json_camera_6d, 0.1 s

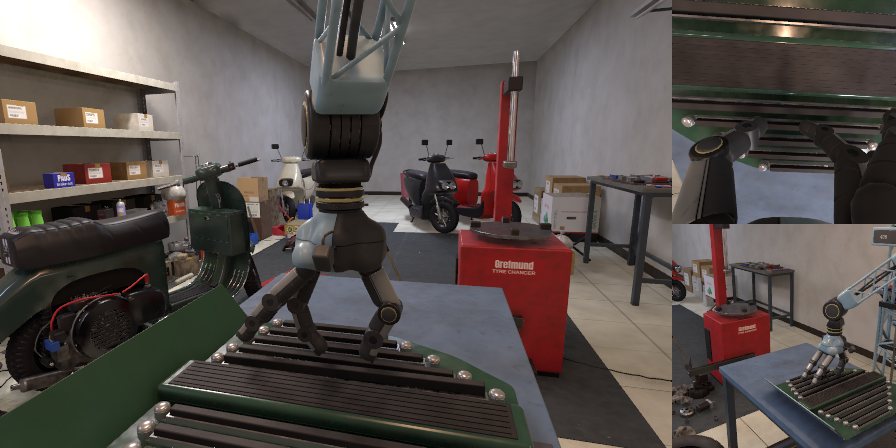R 8 154 531, 2 98 18, -96 -3 26, 43, tips 0 -35 177, 30 124 157, 0 31 178, -30 125 157. Camera 1142, -2 -98 -18
{"arm": {"position": [0.008, 0.154, 0.531], "rotation": [-0.264, 0.178, -0.948, -0.964, -0.030, 0.263], "gripper": 0.043, "thumb": [0.000, -0.035, 0.177], "index": [0.030, 0.124, 0.157], "middle": [0.000, 0.031, 0.178], "ring": [-0.030, 0.125, 0.157]}}

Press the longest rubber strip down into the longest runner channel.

{"arm": {"position": [0.011, 0.160, 0.515], "rotation": [-0.265, 0.179, -0.948, -0.964, -0.031, 0.264], "gripper": 0.039, "thumb": [0.000, -0.032, 0.176], "index": [0.030, 0.125, 0.156], "middle": [0.000, 0.030, 0.178], "ring": [-0.030, 0.124, 0.157]}}
